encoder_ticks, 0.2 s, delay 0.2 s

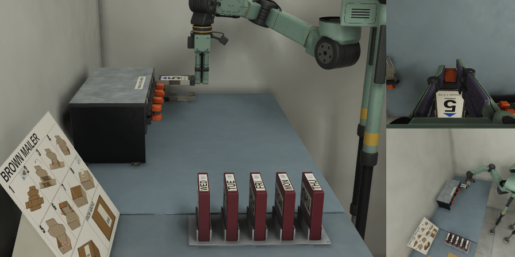R joints 44 104 -76 110 -72 98 -126, 659 104 148, 1 0 -100, -26 97 0, 23. Torso joints 618. Base. Camera 264 1783 549, 23 -92 -32, -97 -24 0
2549,3233,1187,3303,1225,3158,615,23,618,0,0,2048

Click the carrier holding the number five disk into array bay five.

2531,3234,1179,3270,1216,3159,599,12,618,0,0,2048
